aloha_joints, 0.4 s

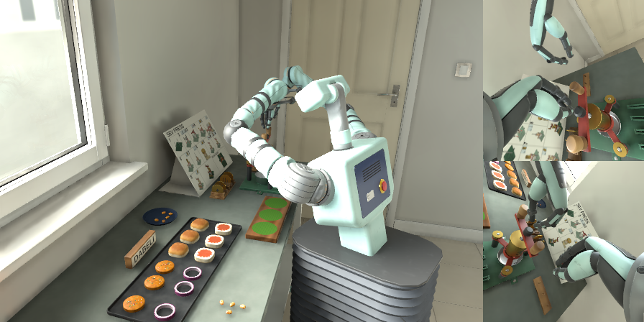R joints 96 74 -38 87 141 -107 21, 566 -242 1087, 0 0 -100, 57 82 0, 5, tips 13 30 105, 18 48 105, 4 48 105. L joints 121 22 -54 80 106 -111 89, 518 -141 1071, 0 0 -100, -87 49 0, 3, tips 13 -32 104, 18 -47 105, 3 -48 105. Torso joints 130. Base. Camera -438 1160 1531, 60 -71 -36, -76 -65 1
[2.115, 0.383, -0.943, 1.400, 1.858, -1.934, 1.560, 0.04, 0.013, -0.032, 0.104, 0.018, -0.047, 0.105, 0.003, -0.048, 0.105, 1.683, 1.298, -0.659, 1.520, 2.468, -1.876, 0.373, 0.06, 0.013, 0.030, 0.105, 0.018, 0.048, 0.105, 0.004, 0.048, 0.105, 0.130, 0.000, 0.000, 0.000]

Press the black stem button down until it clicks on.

[2.108, 0.383, -0.946, 1.406, 1.851, -1.930, 1.561, 0.06, 0.013, -0.030, 0.104, 0.018, -0.047, 0.105, 0.003, -0.048, 0.105, 1.685, 1.295, -0.660, 1.519, 2.466, -1.876, 0.374, 0.06, 0.013, 0.031, 0.105, 0.018, 0.048, 0.106, 0.004, 0.048, 0.105, 0.130, 0.000, 0.000, -0.001]
